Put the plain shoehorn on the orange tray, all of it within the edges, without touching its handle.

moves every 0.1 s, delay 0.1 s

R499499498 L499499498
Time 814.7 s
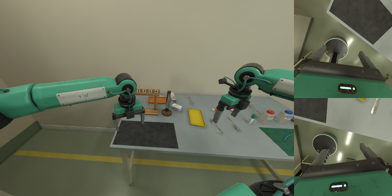C533 R594588345500600500594500534110e654539275 L481597342500600500594500535110e397542302

B501497502
B503490506
B507480513
L502500501 B510470519
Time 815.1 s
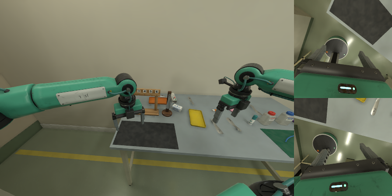C533 R594588345500600500594500534110e654539274 L482597343500600500594500535110e398542303

B513460524
B516452529
B519446534
R500499499 B521441537
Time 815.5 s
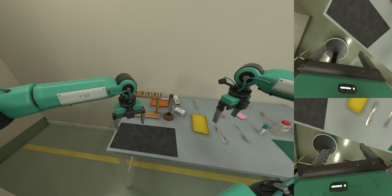C533 R594589345500600500594500534110e652539272 L481597343500600500594500535110e396542302

B522438539
B522436540
B522437540
B522438539
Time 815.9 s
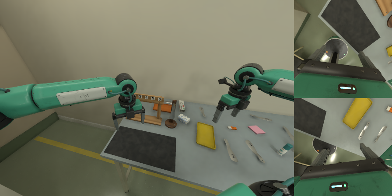C533 R594589345500600500594500534110e652539270 L481597343500600500594500535110e395542301

B520442536
B518448532
B515455528
B512463523
